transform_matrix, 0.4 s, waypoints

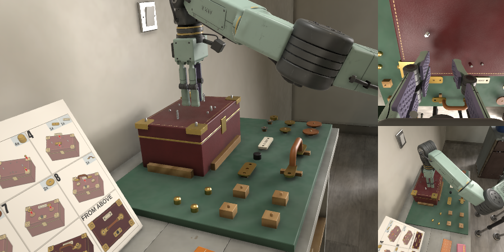R 746 118 999, 1 0 -100, 4 -100 0, 34. Camera 333 851 1223, 48 -81 -34, -87 -48 -8
matrix: 0.999 0.039 0.010 0.746 0.039 -0.999 0.002 0.118 0.010 -0.001 -1.000 0.999; gripper: 0.034

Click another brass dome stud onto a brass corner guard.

matrix: 0.999 0.039 0.002 0.677 0.039 -0.999 0.000 0.219 0.002 0.000 -1.000 0.973
